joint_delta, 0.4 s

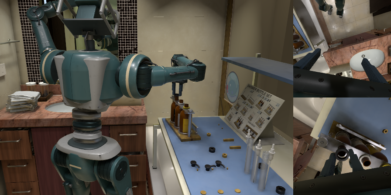R joints 88 33 -84 72 -93 93 53, 568 -212 1068, 1 0 -100, -25 -97 -1, 35. L joints -16 142 54 89 143 -109 42, 346 231 1414, 0 0 -100, 0 100 0, 110. Torso joints 491. Base. Camera -816 -667 1462, 87 41 -28, 43 -90 0

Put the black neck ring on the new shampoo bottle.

R477503495502489473500496
